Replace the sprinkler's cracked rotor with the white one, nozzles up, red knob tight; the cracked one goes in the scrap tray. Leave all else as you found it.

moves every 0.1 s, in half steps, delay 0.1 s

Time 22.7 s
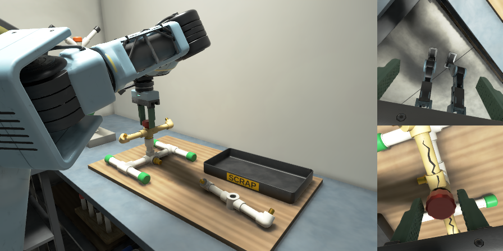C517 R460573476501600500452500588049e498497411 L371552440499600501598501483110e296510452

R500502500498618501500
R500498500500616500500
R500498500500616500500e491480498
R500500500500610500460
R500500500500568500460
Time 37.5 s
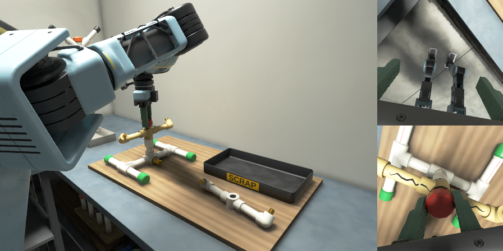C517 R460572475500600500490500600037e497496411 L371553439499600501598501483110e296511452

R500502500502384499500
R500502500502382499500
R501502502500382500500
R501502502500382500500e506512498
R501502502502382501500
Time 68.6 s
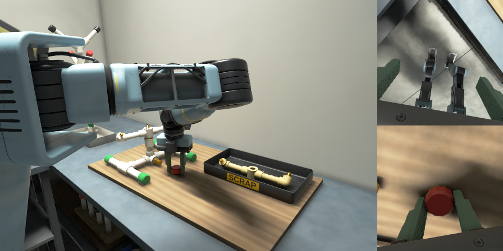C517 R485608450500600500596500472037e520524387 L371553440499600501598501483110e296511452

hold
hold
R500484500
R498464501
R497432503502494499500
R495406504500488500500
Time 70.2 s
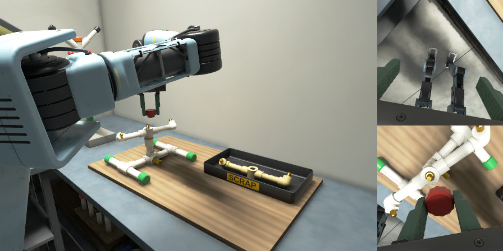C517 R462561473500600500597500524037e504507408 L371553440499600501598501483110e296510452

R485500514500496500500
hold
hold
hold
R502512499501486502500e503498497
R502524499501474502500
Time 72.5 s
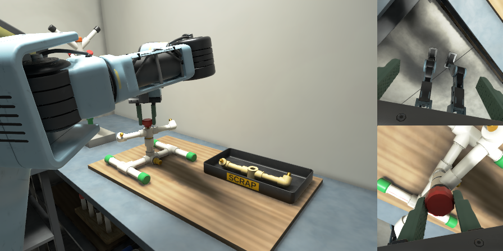C517 R460571475500600501599500486037e503511410 L371553439499600501598501483110e296510452

R502502501498582501500
R502502501500582500500
R502502499500582500500
R502502499501582502500
R502502499501582502500
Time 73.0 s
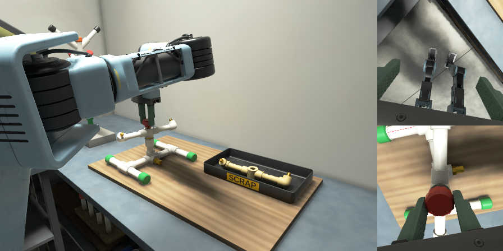C517 R460571475500600500556500417037e503511410 L371553440499600501598501483110e296510452

R502502499501582502500
R502500499501582502500
R502502499501582502500
R502502499500582500500
R499502498498582501500
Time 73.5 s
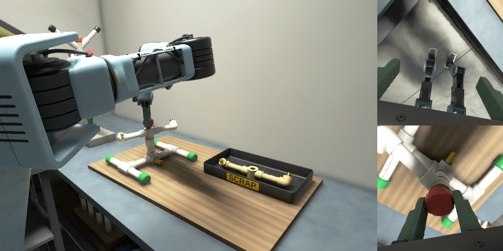C517 R460572475500600501491501400037e503511410 L371553440499600501598501483110e296510452

R499502498499582502500
R499504498500582500500
R499504498498580501500
R499502498499580502500
R499502498499580502500
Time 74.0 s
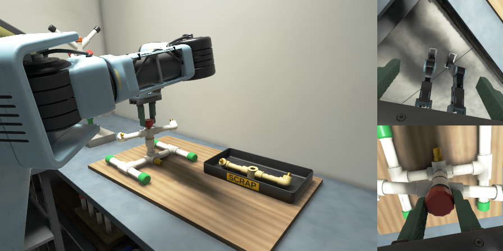C517 R461572475500600501424501435037e503511410 L371553440499600501598501483110e296510452

R499502498499580502500
R499502498499580502500
R498502499499582502500
R498502499499582502500
R498502499499580502500
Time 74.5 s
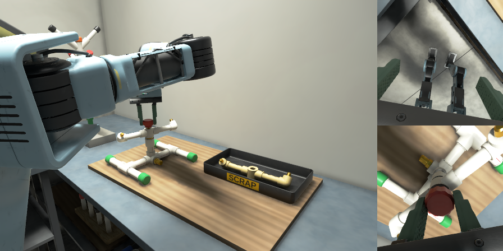C517 R461572475501600501400501505037e503511410 L371553440499600501598501483110e296510452

R498502499499580502500
R496502499499580502500
R496502499499580504500
R496502499501580504500
R498502499501580502500
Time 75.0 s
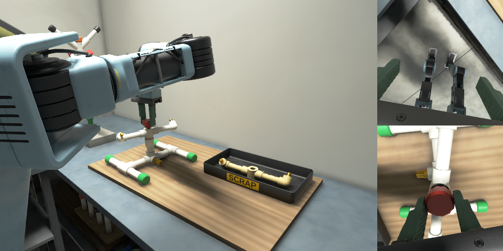C517 R461572475501600500431500572037e503511410 L371553439499600501598501483110e296510452

R496502501501580502500
R496502501501580502500
R496502501501582502500
R498502501501580502500
R499502502501580502500
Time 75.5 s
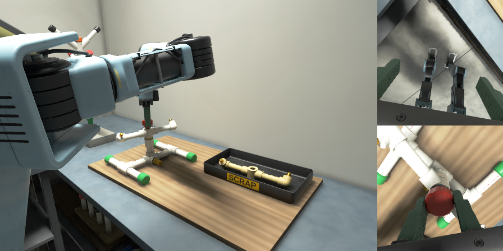C517 R461572475501600500500500600037e503510410 L371553439499600501598501483110e296510452

R499500502501580502500
R499502502501580502500
R499502502501556502500
R499502502501524502500
hold
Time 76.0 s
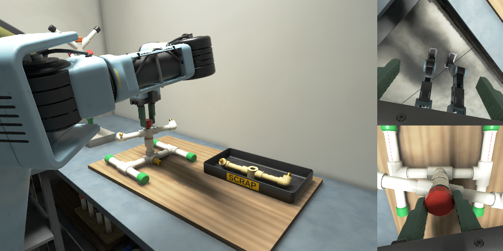C517 R460572475500600500559500581037e503510410 L371553439499600501598501483110e296510452

hold
R500500500500500500500
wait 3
R500500500500500500511
hold
hold
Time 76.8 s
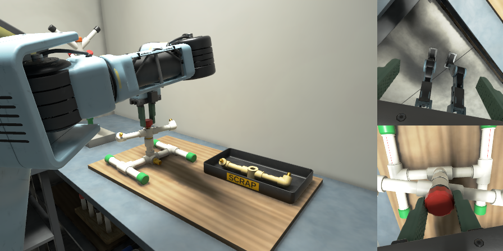C517 R460572475500600500559500580047e503510410 L371553440499600501598501483110e296510452

hold
R500500500500492500500
R500500500500450500500
R500502500502406499500
R501502502502388499500
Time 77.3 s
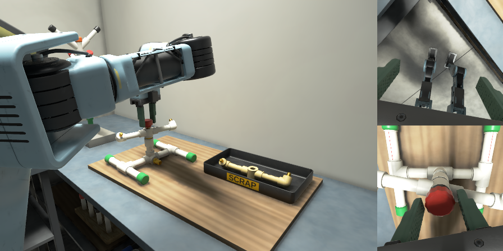C517 R460572475500600500527500596048e503511410 L371553440499600501598501483110e296510452

R501500502500382500500
R500500500500382500500e500500500
R499500498502382499500
R500498500502384499500
R500500500502382499500
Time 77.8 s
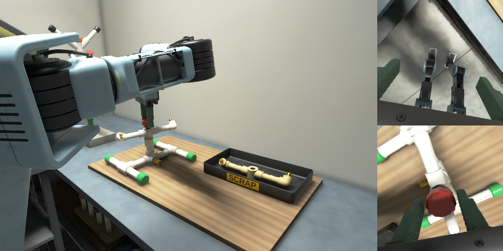C517 R460572475500600500434499575048e503512410 L371553440499600501598501483110e296511452

R500502500500382500500
R500500500499384498500e498496501
R500498500502382499500
R500498500502382499500
R502502499500382500500
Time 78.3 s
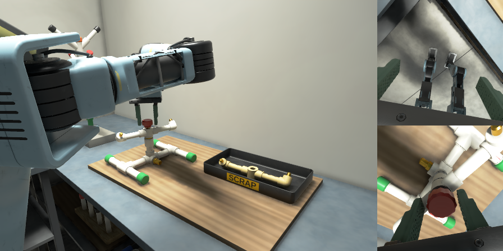C517 R460572475500600500403500474048e503513410 L371553440499600501598501483110e296510452

R500500500500382500500
R500500500502384499500e499500502
R500500500502382499500
R500500500502382499500
R500502500500382500500
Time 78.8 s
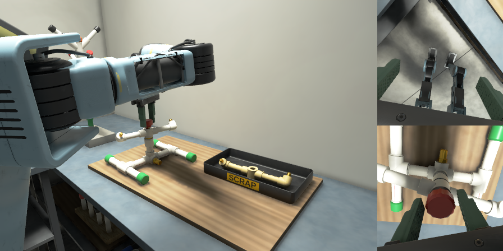C517 R460572475500600500480500402048e503515410 L371553439499600501598501483110e296510452

R500500500500382500500e500498500
R500500500500382500500
R500498500502382499500
R500498500502384499500
R500500500501384498500
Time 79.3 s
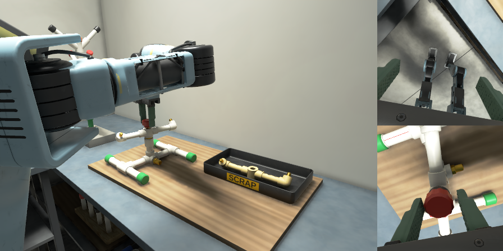C517 R460572475499600501579501438048e503515410 L371553440499600501598501483110e296510452

R500502500499382498500e497498503
R500500500500382500500
R501500502500390500460
R500502500500432500460
R500500500500476500460
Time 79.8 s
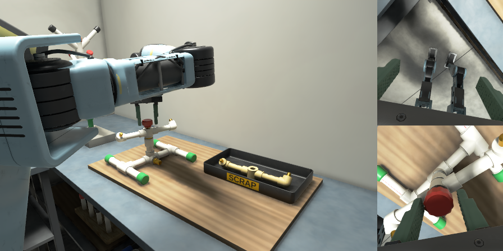C517 R460572475500600500593500536048e503516410 L371553439499600501598501483110e296510452

hold
hold
hold
R500500500500500500490
R500500500500500500490
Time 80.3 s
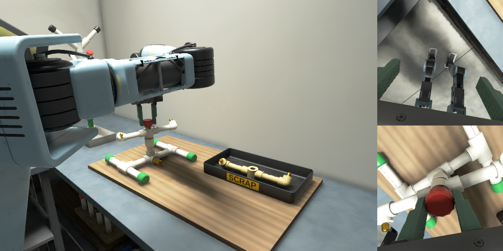C517 R460572475500600500592500540037e503516410 L371553440499600501598501483110e296510452

R500500500500508500490
R500502500500548500500
R500502500500594500500e500494500
R500502500500614500500
R502502499500618500500
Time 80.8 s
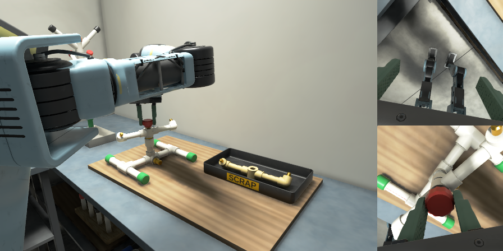C517 R460572475500600500596500472037e503515410 L371553439499600501598501483110e296510452

R502502499498618501500
R502502499498616501500
R500502500500618500500e500494500
R502502499500620500500
R502502499499618502500
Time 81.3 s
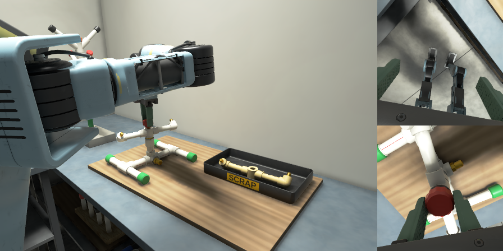C517 R460572475500600501529500404037e503514410 L371553440499600501598501483110e296511452

R502502499499616502500
R502502499498618501500e498492501
R501502498498618501500
R501502498498618501500
R499502498498618501500
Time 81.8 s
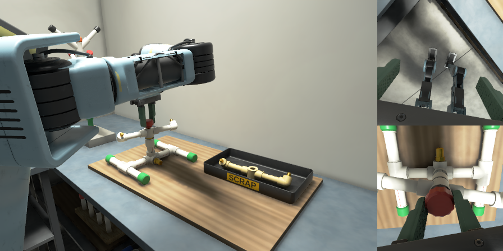C517 R461572475500600501427501431037e503514410 L371553440499600501598501483110e296510452

R499502498499618502500
R499502498499618502500
R499502498499618502500e500494500
R498502499499616502500
R498502499499618502500
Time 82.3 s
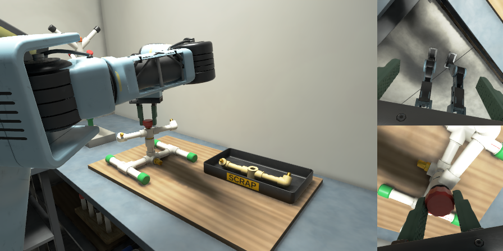C517 R461572475501600500410501544037e503513410 L371553440499600501598501483110e296511452

R498502499499618504500
R498502499499616504500e500496500
R496502499501618502500
R496502501501618502500
R496502501501616502500
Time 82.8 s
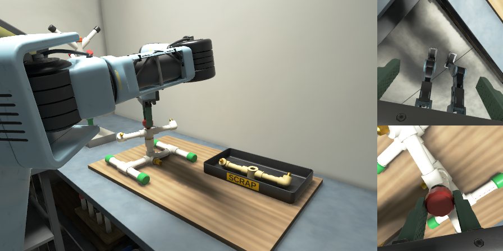C517 R461572475500600500489500599037e503512410 L371553439499600501598501483110e296510452

R499502502501618502500e501496498
R499502502501610502500
R499502502501568502500
R499502502500524500500
hold
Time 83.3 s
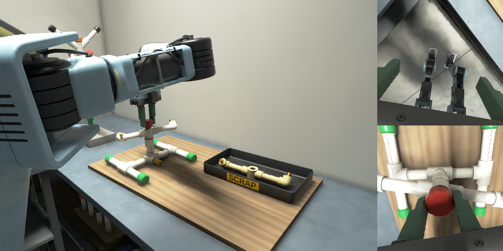C517 R461572475500600500559500581037e503511410 L371553439499600501598501483110e296510452

hold
R500500500500500500500
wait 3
R501500502500500500512
hold
R500500500
hold
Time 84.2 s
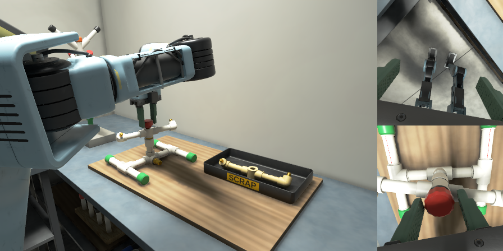C517 R461572475500600500560500580049e503511410 L371553440499600501598501483110e296510452

R500500500500496500500
R501500502500460500500
R499502502502414499500
R498502501502388499500
R500502500500384500500
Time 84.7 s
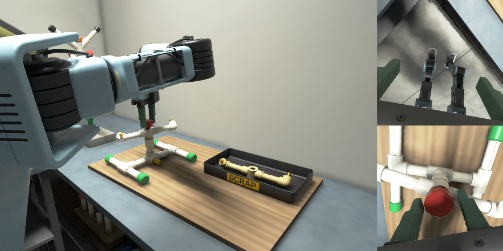C517 R460572475500600500521499598049e503512410 L371553440499600501598501483110e296510452

R502500499500382500500e500500500
R500500500500382500500
R500498500502382499500
R500500500502382499500
R500500500500384500500
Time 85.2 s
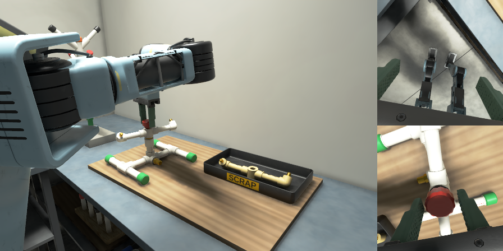C517 R460572475500600500421500562049e503514410 L371553440499600501598501483110e296510452

R500502500500384500500e500498500
R500500500502382499500
R500498500502382499500
R500500500500382500500
R500502500500382500500
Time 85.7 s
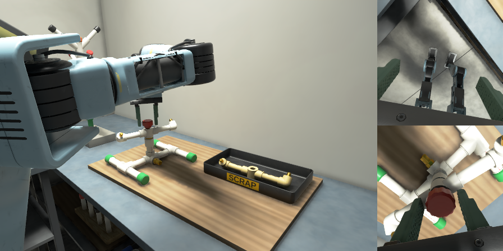C517 R460572475500600500409500458049e503514410 L371553439499600501598501483110e296510452

R500500500502382499500e500498500
R500498500502384499500
R500498500502384499500
R500502500500382500500
R500500500500382500500
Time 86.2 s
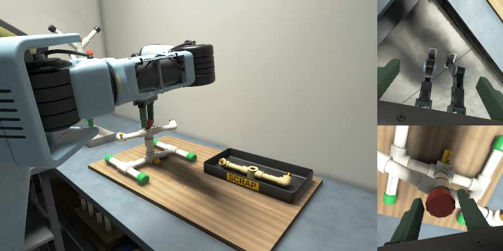C517 R460572475500600501497501400049e503515410 L371553439499600501598501483110e296510452

R500500500502382499500e500498500
R500500500502382499500
R500500500501382498500
R500502500499384498500
R500500500500382500500
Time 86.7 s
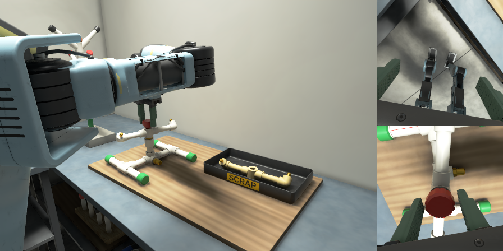C517 R460572475500600501588500453049e503516410 L371553439499600501598501483110e296510452

R500500500500382500500e500496500
R502500499502386499460
R500498500502422499460
R500500500500470500460
R500500500500494500490
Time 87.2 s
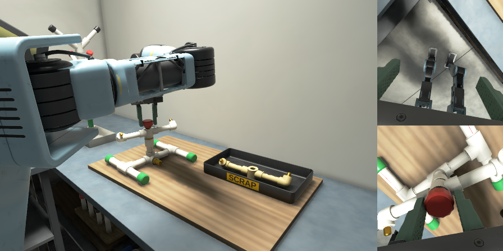C517 R460572475500600501592500540037e503516410 L371553440499600501598501483110e296510452

R500500500500502500490
R500502500500540500490
R500502500498588501500
R500502500498612501500
R500502500498616501500e497494503
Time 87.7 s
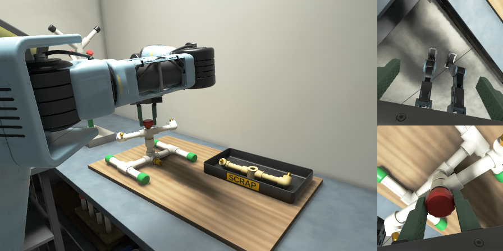C517 R460572475500600500599500488037e503516410 L371553439499600501598501483110e296510452

R500502500498618501500
R500502500498618501500
R500502500498616501500
R500502500499616502500
R500502500501618502500e499494502
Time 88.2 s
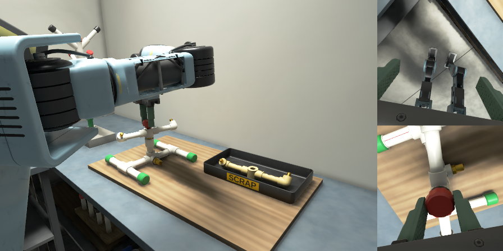C517 R460572475500600500544500410037e503516410 L371553439499600501598501483110e296510452

R500502500500618500500
R500502500498618501500
R500502500498618501500
R500502500498618501500
R500502500499618502500e500494500
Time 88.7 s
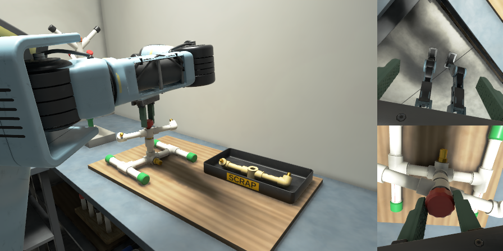C517 R461572475500600500439501421037e503515410 L371553439499600501598501483110e296510452

R500502500499618502500
R500502500499618502500
R500502500499616502500
R500502500499618502500
R498502501499618502500e501494498
